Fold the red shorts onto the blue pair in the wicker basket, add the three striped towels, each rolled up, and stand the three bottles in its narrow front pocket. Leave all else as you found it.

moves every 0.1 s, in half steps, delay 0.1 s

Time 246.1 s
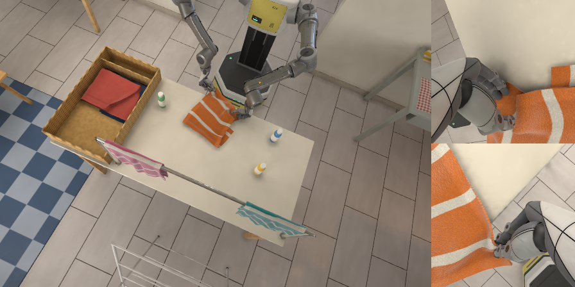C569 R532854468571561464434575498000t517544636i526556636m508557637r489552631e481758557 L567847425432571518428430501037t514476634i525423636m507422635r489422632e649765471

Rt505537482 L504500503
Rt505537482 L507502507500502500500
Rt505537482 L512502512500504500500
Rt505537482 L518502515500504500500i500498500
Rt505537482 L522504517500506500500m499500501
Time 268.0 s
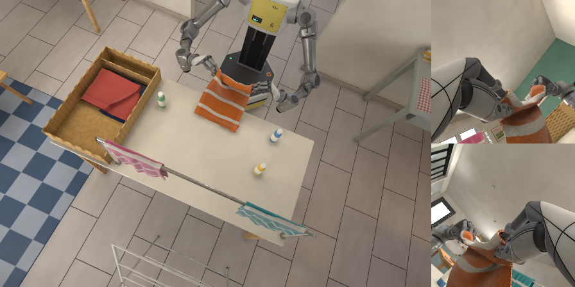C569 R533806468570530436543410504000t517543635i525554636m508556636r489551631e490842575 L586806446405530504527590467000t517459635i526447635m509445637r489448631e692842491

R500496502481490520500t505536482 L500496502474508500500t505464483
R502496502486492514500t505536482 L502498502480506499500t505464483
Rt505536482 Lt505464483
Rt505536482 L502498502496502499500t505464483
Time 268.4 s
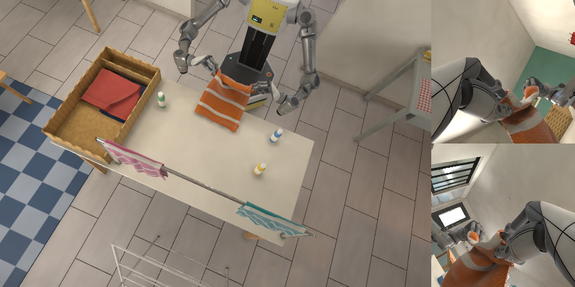C569 R533805468571531436553417518000t517543635i525554636m508556636r489551631e490839571 L586805446405531504525583450000t517459635i526447635m509445637r489448631e690839489

Rt505536482 Lt505464483
Rt505536482 Lt505464483
Rt505536482 Lt505464483
Rt505536482 Lt505464483
R500498502495498503500t505536482 L500498502496502499500t505464483
R500498502488496510500t505536482 L500498502486506500500t505464483
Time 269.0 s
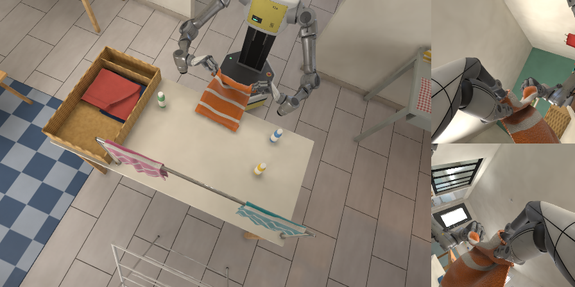C569 R533805468571531436553417519000t517543635i525554636m508556636r489551631e490839571 L586806446405531504524582449000t517459635i526447635m509445637r489448631e690838488

R500498502479492519500t505536482 L502498500471508502500t505464483
R502498502467486530500t505536482 L502498502455514502500t505464483e473474476
R502498502460482539500t505536482 L502496502445518502500t505464483
R500498502458480540500t505536482 L500496502441520502500t505464483
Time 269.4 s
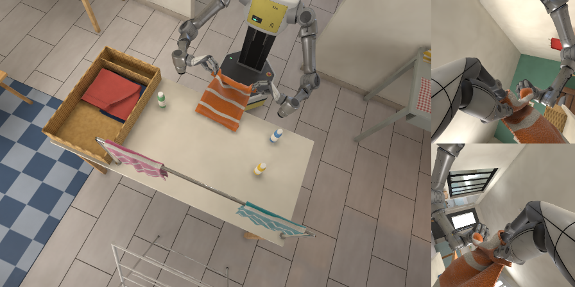C569 R533805468570530436564433538000t517543635i525554636m508556636r489551631e489833565 L586806446405530504518566427000t517459635i526447635m509445637r489448631e686833484

R499496504456480540500t505536482 L502498502441520502500t505464483
R499496504456480540500t505536482 L502498502441520502500t505464483
R502498502458482540500t505536482 L502496500441518500500t505464483
R502496502458482542500t505536482 L502496500441518500500t505464483
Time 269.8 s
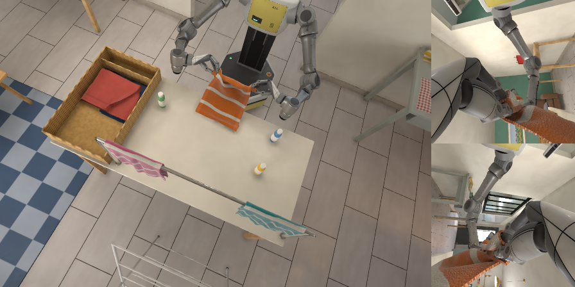C569 R533805468571530436571472565000t517543635i525554636m508556636r489551631e487823559 L586806446405530504504527404000t517459635i526447635m509445637r489448631e683823478

R500496502458480542500t505536482e497458475 L502496502441520502500t505464483
R499498504460480541500t505536482 L502496502441520502500t505464483
R502498502460482541500t505536482 L502498502443518500500t505464483
R500496502458482540500t505536482 L504498503441518500500t505464483
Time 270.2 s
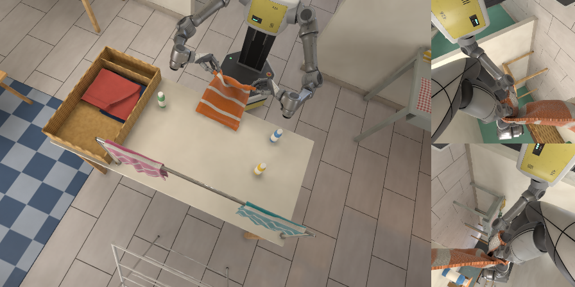C569 R533806468571530436562517577000t517543635i525554636m508556636r489551631e485815556 L586806446405530504490483402000t517459635i526447635m509445637r489448631e682814474

R499496504458482540500t505536482 L504496503441518502500t505464483
R499496504458482540500t505536482 L502496502441520502500t505464483
R499498504458482540500t505536482 L502498502441518500500t505464483
R499498504456482540500t505536482 L502498502441518502500t505464483
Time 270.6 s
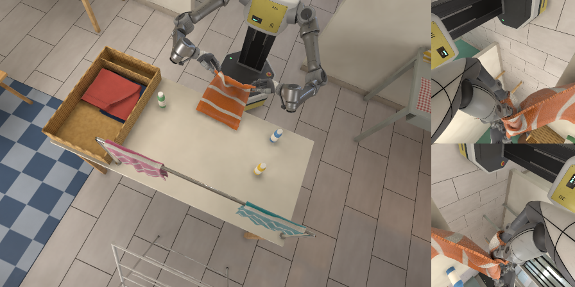C569 R533805467570531436540558571000t517543635i525554636m508556636r489551631e482808557 L586806446405530505478442422000t517459635i526447635m509445637r489448631e686808473

R501498504456480540500t505536482 L502496502441518502500t505464483
R500496502458482540500t505536482 L504496503443518502500t505464483
R500496502458482540500t505536482 L504498503443518502500t505464483
R500498502458482540500t505536482 L502498502441518502500t505464483
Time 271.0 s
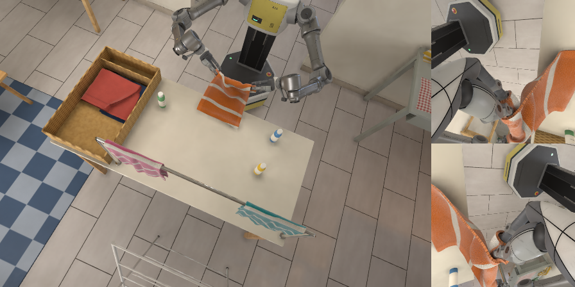C569 R533805467570531436508586550000t517543635i525554636m508555636r489551631e478804561 L586805446405530504471414459000t517459635i526447635m509445637r489448631e691804473

R501498504458482538500t505536482 L502498502441518502500t505464483
R501498504456482538500t505536482 L502498502441520502500t505464483e523502507
R499498504456482540500t505536482 L502498502441518502500t505464483
R500498502458480540500t505536482 L502498502443518502500t505464483
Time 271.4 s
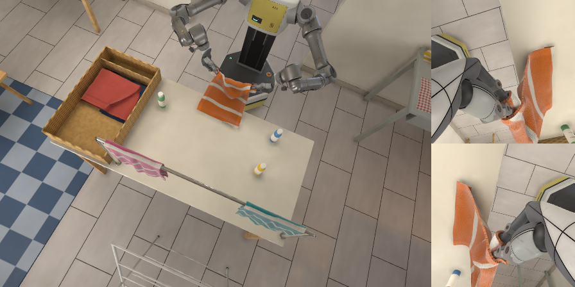C569 R533805468570530436475595518000t517543635i525554636m508555636r489551631e475802567 L586806446405531505469405505000t517459635i526447635m509445637r489448631e697803475

R500498502458482538500t505536482e491508523 L502496502443518502500t505464483
R502498502456482538500t505536482 L502498502441518504500t505464483
R499498504456482538500t505536482 L502498502441518504500t505464483
R499496504456482540500t505536482 L502496502443520504500t505464483
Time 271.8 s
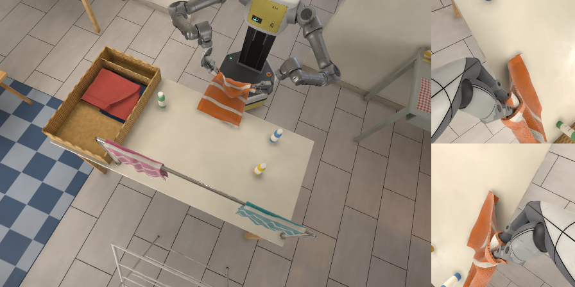C569 R533805467571531436447583482000t517543635i525554636m508555636r489551631e472803573 L586806446405531504475417551000t517459635i526447635m509445637r489448631e704803477

R501498504456482540500t505536482 L502498502443518502500t505464483
R502498502456482538500t505536482 L502500502443518504500t505464483
R500498502456482538500t505536482 L502498502441518504500t505464483
R500498502456482538500t505536482 L502498500441518504500t505464483
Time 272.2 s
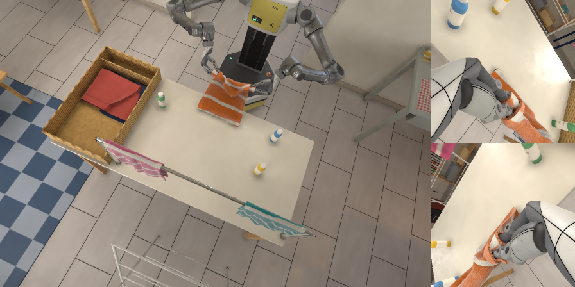C569 R533805468570531436431552450000t517543635i525554636m508555636r489551631e469806581 L586806446405531505487447584000t517459635i526447635m509445637r489448631e711805481

R500498502456482538500t505536482 L502498502443518504500t505464483
R500500502456482538500t505536482 L502498500443518504500t505464483
R499500504459482535500t505536482 L502498502445518504500t505464483
R499500504466486527500t505536482 L502500502457514504500t505464483
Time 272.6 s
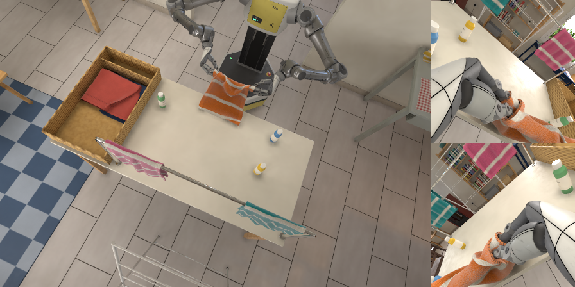C569 R533805468570532436430511429000t517543635i525554636m508555636r489551631e468809588 L586805446405532504501489599000t517459635i526447635m509445637r489448631e717809485

R500500502477490519500t505536482 L502500502471510502500t505464483
R500498502489496508500t505536482 L502500500486504502500t505464483
Rt505536482 Lt505464483
Rt505536482 Lt505464483
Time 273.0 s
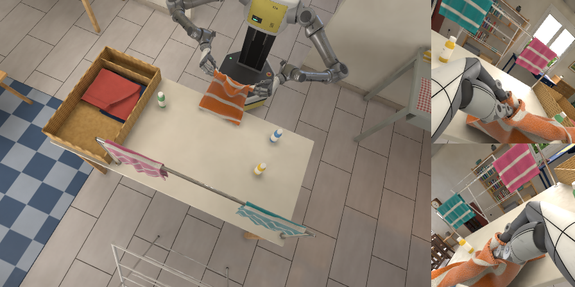C569 R533805468570531436435492425000t517543635i525554636m508555636r489551631e468810590 L586806446405531504507508599000t517459635i526447635m509445637r489448631e718810487

R500498502500500500500t505536482 Lt505464483
Rt505536482 Lt505464483
Rt505536482 Lt505464483
Rt505536482 Lt505464483
Rt505536482 Lt505464483
Rt505536482 L502496502t505464483
R502490502t505536482e502494498 L502488502t505464483e498492500
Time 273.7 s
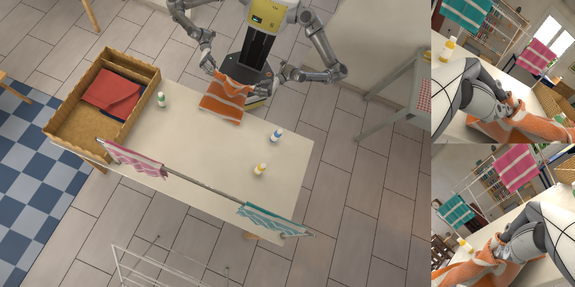C569 R533805468570531436435492425000t517543635i525554636m508555636r489551631e468810590 L586805446405531504507508599000t517459635i526447635m509445637r489448631e718810487

R502478502t505536482e502482498 L502478502t505464483e498480500
R501466504t505536482e500468498 L502466502t505464483e498468500
R499456504t505536482e500460498 L502456502t505464483e498460498
R500444502t505536482e499452496 L502446502t505464483e497452495
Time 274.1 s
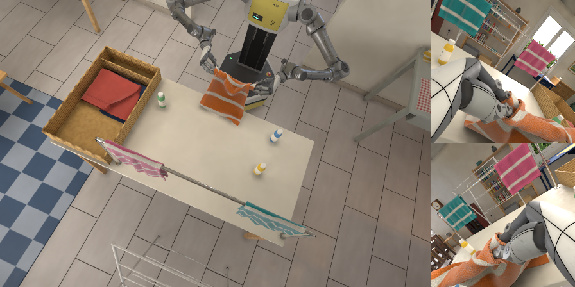C569 R533798468570531436435492425000t517543635i525554636m508555636r489551631e468804590 L586798446405531504507508599000t517459635i526447635m509445637r489448631e718803487

R500446502t505536482e499452494 L502448502t505464483e497454495
R502458502t505536482e501460496 L502458502t505464483e496460497
R502462502t505536482e500464498 L500460502t505464483e498462500
R500458502t505536482e500462498 L500458502t505464483e498460500
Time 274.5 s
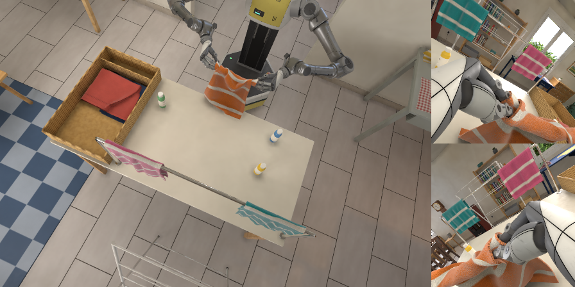C569 R533788468570531436435492425000t517543635i525554636m508555636r489551631e468794590 L586788446405531504507508599000t517459635i526447635m509445637r489448631e718794487

R500456502t505536482e500460498 L502458502t505464483e498460500
R502458502t505536482e500458498 L501458504t505464483e498460500
R502456502t505536482e500456498 L501456504t505464483e498458500
R499454504t505536482e500456498 L502454502t505464483e498456498
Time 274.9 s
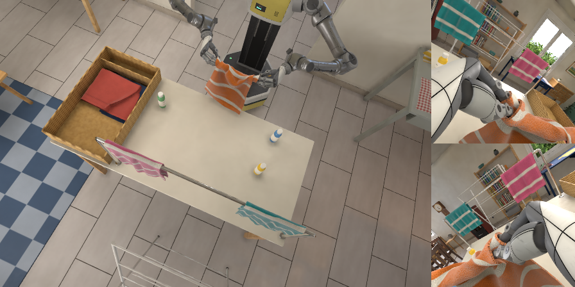C569 R533779468570531436435492425000t517543635i525554636m508555636r489551631e468785590 L586779446405531504507508599000t517459635i526447635m509445637r489448631e718785487

R499458504t505536482e500460498 L502458502t505464483e498460498
R502460502t505536482e501464496 L502460502t505464483e498464498
R502462502t505536482e501466496 L502462502t505464483e498466500
R502462502t505536482e500464498 L502462502t505464483e498464500
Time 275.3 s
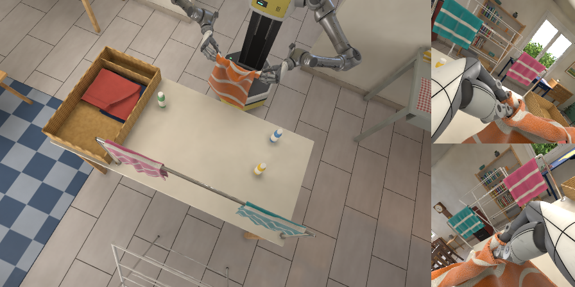C569 R533770468570531436435492425000t517543635i525554636m508555636r489551631e468776590 L586770446405531504507508599000t517459635i526447635m509445637r489448631e718776487

R502466502t505536482e502464498 L502466502t505464483e498466500
R499474504t505536482e502472500 L502476502t505464483e498472502
R499488504t505536482 L500488502t505464483
Rt505536482 Lt505464483
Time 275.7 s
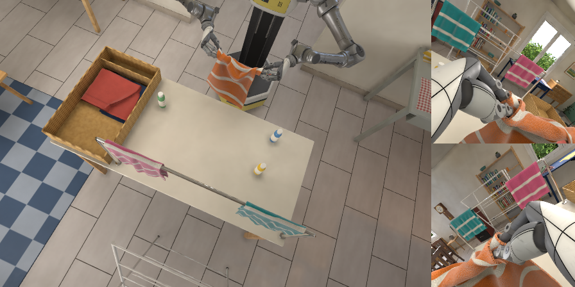C569 R533765468570531436435492425000t517543635i525554636m508555636r489551631e468771591 L586766446405531504507508599000t517459635i526447635m509445637r489448631e718770487

Rt505536482 Lt505464483
Rt505536482 Lt505464483
Rt505536482 Lt505464483
Rt505536482 Lt505464483
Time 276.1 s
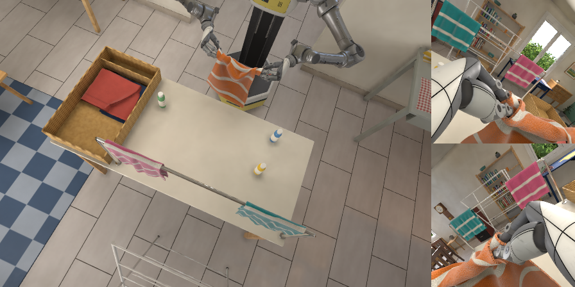C569 R533766468570531436435492425000t517543635i525554636m508555636r489551631e468771590 L586766446405531504507508599000t517459635i526447635m509445637r489448631e718770487

Rt505536482 Lt505464483
Rt505536482 Lt505464483
Rt505536482 Lt505464483
Rt505536482 Lt505464483
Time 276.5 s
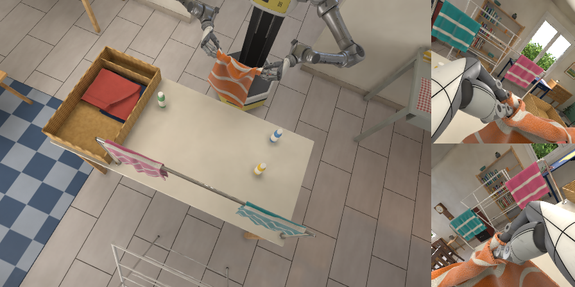C569 R533765468570531436435492425000t517543635i525554636m508555636r489551631e468771590 L586766446405531504507508599000t517459635i526447635m509445637r489448631e718770487

Rt505536482 Lt505464483
Rt505536482 Lt505464483
Rt505536482 Lt505464483
Rt505536482 Lt505464483
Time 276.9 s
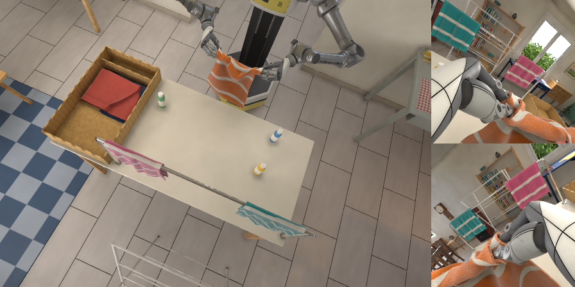C569 R533765468570531436435492425000t517543635i525554636m508555636r489551631e468771590 L586765446405531504507508599000t517459635i526447635m509445637r489448631e718770487

Rt505536482 Lt505464483
Rt505536482 Lt505464483
Rt505536482 Lt505464483
Rt505536482 Lt505464483
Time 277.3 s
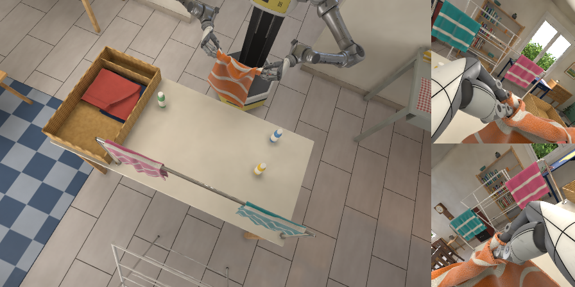C569 R533765468570531436435492425000t517543635i525554636m508555636r489551631e468771590 L586765446405531504507508599000t517459635i526447635m509445637r489448631e718770487

Rt505536482 Lt505464483
Rt505536482 Lt505464483
R503504508500500502500t505536482 L505502509t505464483
R509512520501498504500t505536482 L509512520499502496500t505464483
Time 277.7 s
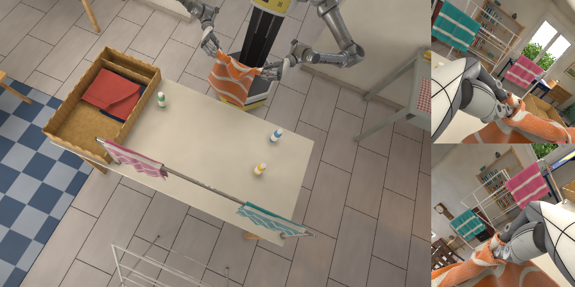C569 R533766468570531436435492425000t517543635i525554636m508555636r489551631e468771591 L586766446405531504507508599000t517459635i526447635m509445637r489448631e719771487

R514524530503498505500t505536482 L514526530499502494500t505464483
R517538537505498507500t505536482 L517538537499502492500t505464483
R514550530507498507500t505536482 L514548530499502490500t505464483
R508554513507498507500t505536482 L506556515499502490500t505464483
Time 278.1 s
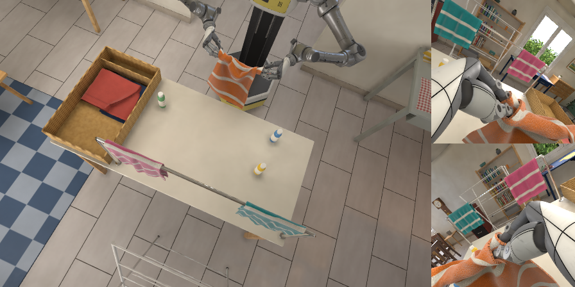C569 R536774475570537438436492424000t517543635i525554636m508555636r489551631e468774595 L589774453407537505509508599000t517459635i526447635m509445637r489448631e722773490

R504560503507498507500t505536482 L502560502499502490500t505464483
R500566498507498507500t505536482 L500564498501502490500t505464483
R498564498507500507500t505536482 L500564498501502490500t505464483
R500564498509500505500t505536482 L500564498501500490500t505464483
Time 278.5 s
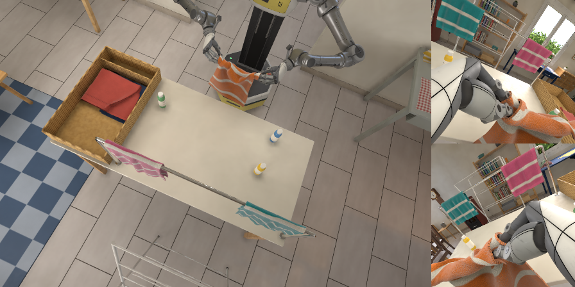C569 R536789474568543441437493423000t517543635i525554636m508555636r489551631e470778596 L589789452410543507511506599000t517459635i526447635m509445637r489448631e722777492

R499562494509500505500t505536482 L499564496503498490500t505464483
R497562490507502505500t505536482 L497562490503498492500t505464483
R496554487505502505500t505536482 L496554485501498492500t505464483
R494538485504502503500t505536482 L496538485t505464483
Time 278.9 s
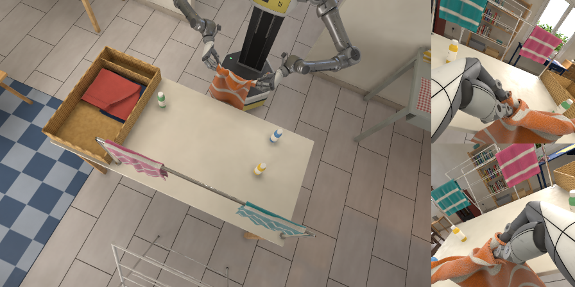C569 R536803472566549443437496423000t517543635i525554636m508555636r489551631e472783594 L588803450413549507510504599000t517459635i526447635m509445637r489448631e719782492

R495522489504502503500t505536482 L497522490501500496500t505464483
Rt505536482 Lt505464483
R500498502500500500500t505536482 L502498502t505464483
Rt505536482 Lt505464483
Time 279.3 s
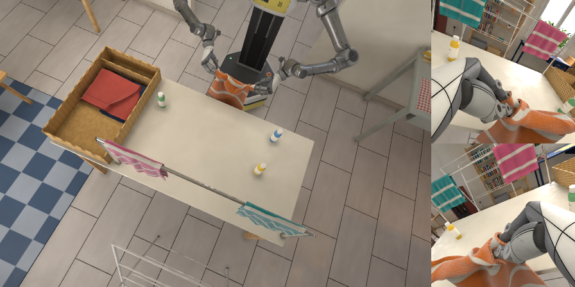C569 R535806470566550444436497423000t517543635i525554636m508555636r489551631e473784592 L588806448414550507510503599000t517459635i526447635m509445637r489448631e718782492

R499498504t505536482 Lt505464483
Rt505536482 Lt505464483
Rt505536482 Lt505464483
Rt505536482 Lt505464483
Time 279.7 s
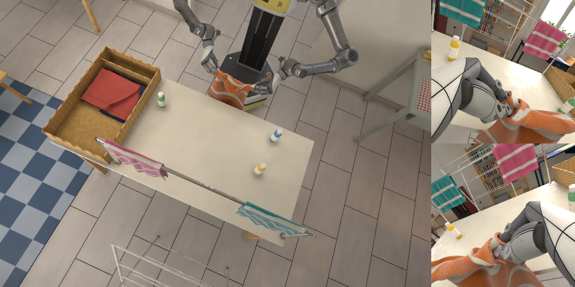C569 R535806470566550444436497423000t517543635i525554636m508555636r489551631e473784592 L587806448414550507510503599000t517459635i526447635m509445637r489448631e718782492

Rt505536482 Lt505464483
Rt505536482 Lt505464483
Rt505536482 Lt505464483
Rt505536482 Lt505464483
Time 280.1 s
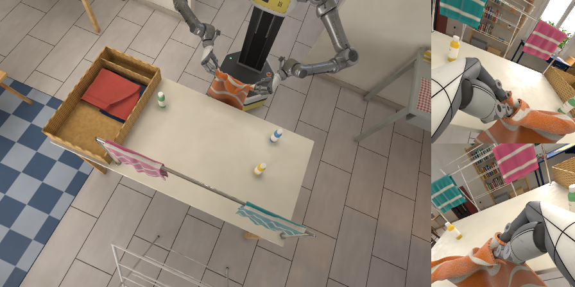C569 R535806470566550444436497423000t517543635i525554636m508555636r489551631e473784592 L587806448414550507510503599000t517459635i526447635m509445637r489448631e718782492

Rt505536482 Lt505464483
Rt505536482 Lt505464483
Rt505536482 Lt505464483
Rt505536482 Lt505464483
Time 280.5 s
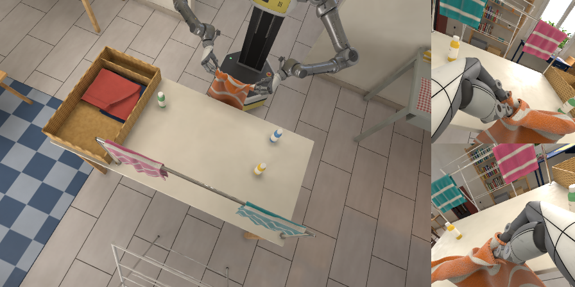C569 R535806470566550444436497423000t517543635i525554636m508555636r489551631e473784592 L587806448414550507510503599000t517459635i526447635m509445637r489448631e718782492

Rt505536482 Lt505464483
Rt505536482 Lt505464483
Rt505536482 Lt505464483e499492496
Rt505536482 Lt505464483e498464484
Rt505536482 Lt505464483e500440474
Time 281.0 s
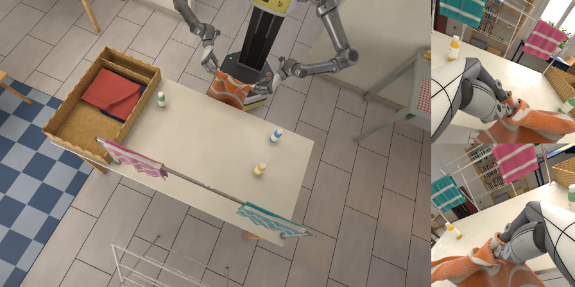C569 R535806470566550444436497423000t517543635i525554636m508555636r489551631e473784593 L588806448414550507510503599000t517459635i526447635m509445637r489448631e718779490

Rt505536482 Lt505464483e494430469
Rt505536482 Lt505464483e492430471
Rt505536482 Lt505464483e486430472
Rt505536482 Lt505464483e487436476
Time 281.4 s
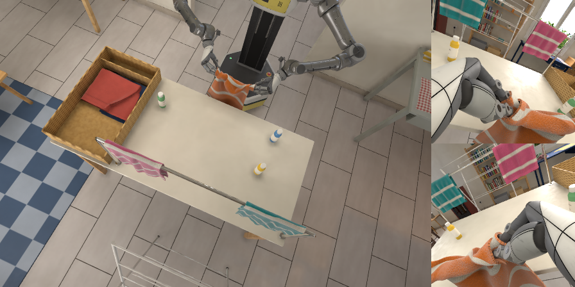C569 R535806470566550444436497423000t517543635i525554636m508555636r489551631e473784593 L587806448413550507510503599000t517459635i526447635m509445637r489448631e717765485

Rt505536482 Lt505464483e486454482
Rt505536482 Lt505464483
Rt505536482 Lt505464483
Rt505536482 Lt505464483
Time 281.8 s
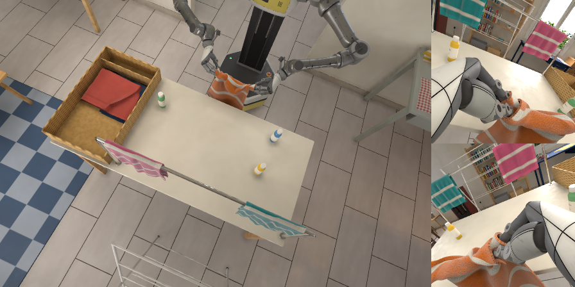C569 R535806470566550444436497423000t517543635i525554636m508555636r489551631e473784592 L587806448414550507510503599000t517459635i526447635m509445637r489448631e716759483

Rt505536482 Lt505464483
Rt505536482 Lt505464483
Rt505536482e495482491 Lt505464483
Rt505536482e484452484 Lt505464483
R502498502t505536482e479432477 Lt505464483
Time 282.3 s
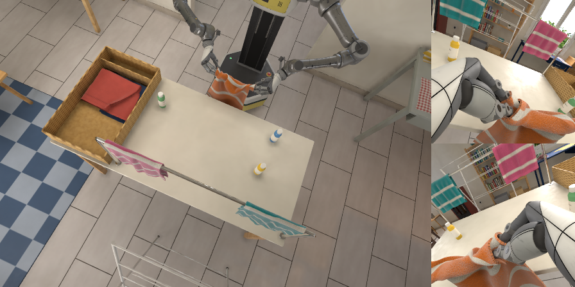C569 R535806470566549443436497423000t517543635i525554636m508555636r489551631e471780591 L587806448414550507510503599000t517459635i526447635m509445637r489448631e716759483

Rt505536482e481430475 L502498500t505464483
Rt505536482e486430474 Lt505464483
Rt505536482e488428472 Lt505464483
Rt505536482e492438475 Lt505464483
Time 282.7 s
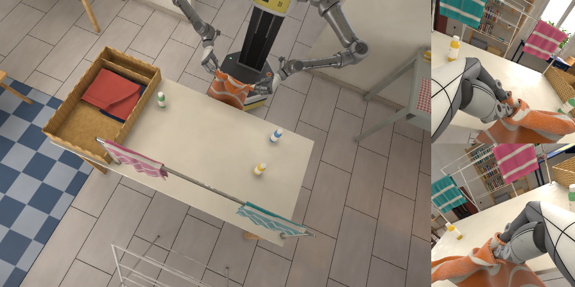C569 R535806470566549443436497423000t517543635i525554636m508555636r489551631e468765586 L587806448414550507510503599000t517459635i526447635m509445637r489448631e716759483

Rt505536482 Lt505464483
Rt505536482 Lt505464483
Rt505536482 Lt505464483
Rt505536482 Lt505464483
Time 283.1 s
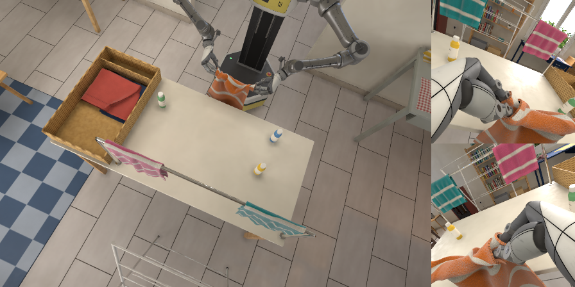C569 R535806470566550444436497423000t517543635i525554636m508555636r489551631e467761585 L587806448414550507510503599000t517459635i526447635m509445637r489448631e716759483

Rt505536482 Lt505464483
Rt505536482 Lt505464483
Rt505536482 Lt505464483 B501500500
Rt505536482 Lt505464483 B506500500
R500498502t505536482 Lt505464483 B513500500
Rt505536482 Lt505464483 B520500500
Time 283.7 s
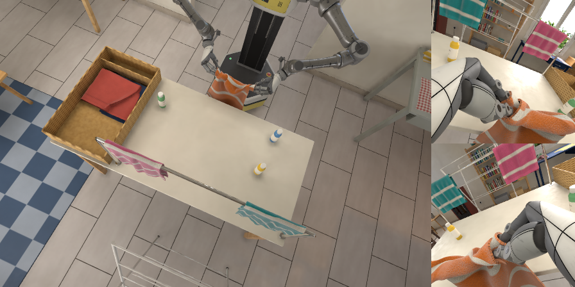C569 R534806468566550443436496423000t517543635i525554636m508555636r489551631e466761582 L587806446414550507510503599000t517459635i526447635m509445637r489448631e715759480

Rt505536482 Lt505464483 B527500500
Rt505536482 Lt505464483 B533500499
Rt505536482 Lt505464483 B538501499
Rt505536482 Lt505464483 B543501500
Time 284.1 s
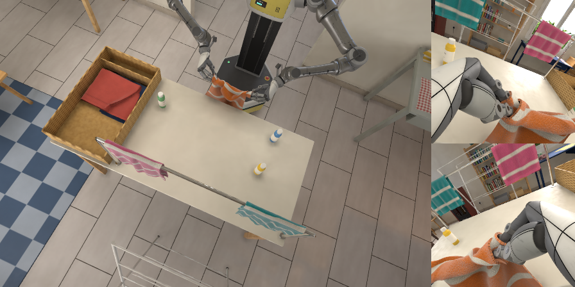C569 R528806454566550443436497423000t517543635i525554636m508555636r489551631e461761569 L581806433414550507510503599000t517459635i526447635m509445637r489448631e709759467

Rt505536482 Lt505464483 B547500500
Rt505536482 Lt505464483 B550500499
Rt505536482 Lt505464483 B552501499
Rt505536482 Lt505464483 B554501500
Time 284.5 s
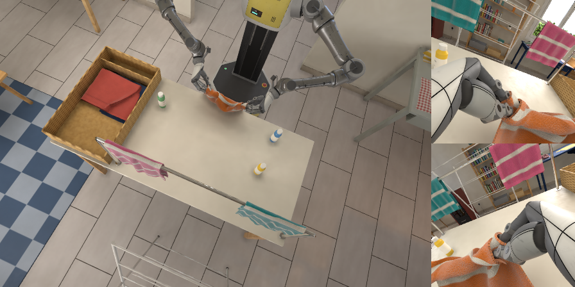C569 R520806434566550443436497423000t517543635i525554636m508555636r489551631e453761549 L572806413414550507510503599000t517459635i526447635m509445637r489448631e701759446

Rt505536482 Lt505464483 B554500500
Rt505536482 Lt505464483 B552500499
Rt505536482 Lt505464483 B550501499
Rt505536482 Lt505464483 B548501500
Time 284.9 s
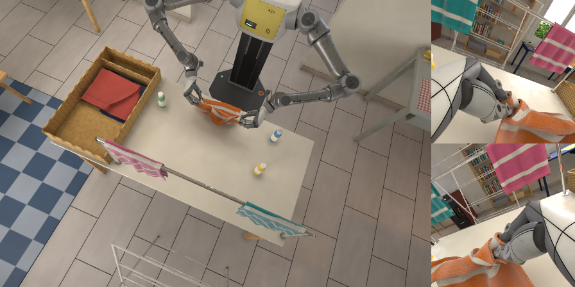C569 R511806413566550443436497423000t517543635i525554636m508555636r489551631e444761528 L563806391414550508511503599000t517459635i526447635m509445637r489448631e692759425

Rt505536482 Lt505464483 B544500500
Rt505536482 Lt505464483 B539500500
Rt505536482 Lt505464483 B534500499
Rt505536482 Lt505464483 B528500499
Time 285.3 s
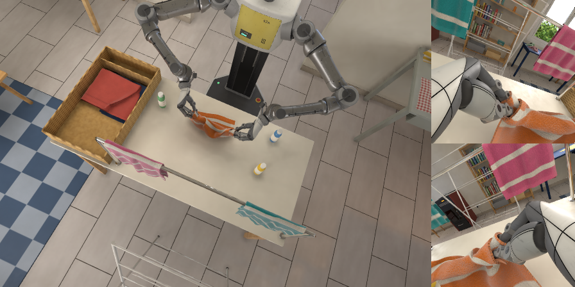C569 R504806396566550443436497423000t517543635i525554636m508555636r489551631e437761512 L556806375414550508511503599000t517459635i526447635m509445637r489448631e685759408

Rt505536482 Lt505464483 B522500500
Rt505536482 Lt505464483 B515500500
Rt505536482 Lt505464483 B507500500
Rt505536482 Lt505464483
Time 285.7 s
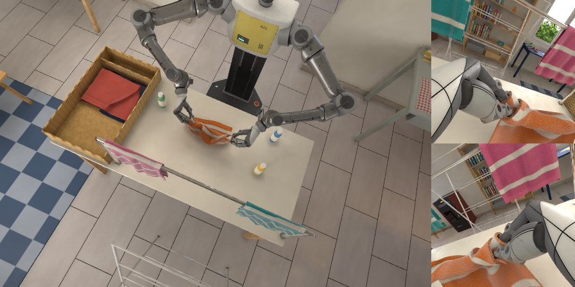C569 R501807390566550443436497423000t517543635i525554636m508555636r489551631e434761506 L554807368414550508511503599000t517459635i526447635m509445637r489448631e683759402

Rt505536482 Lt505464483
Rt505536482 Lt505464483
Rt505536482 Lt505464483
Rt505536482 Lt505464483
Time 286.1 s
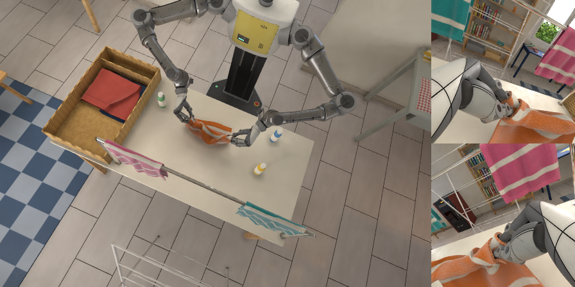C569 R501806391566550443436497423000t517543635i525554636m508555636r489551631e434761506 L554806369414550508511503599000t517459635i526447635m509445637r489448631e682759402

Rt505536482 Lt505464483
Rt505536482 Lt505464483
Rt505536482 Lt505464483
Rt505536482 Lt505464483
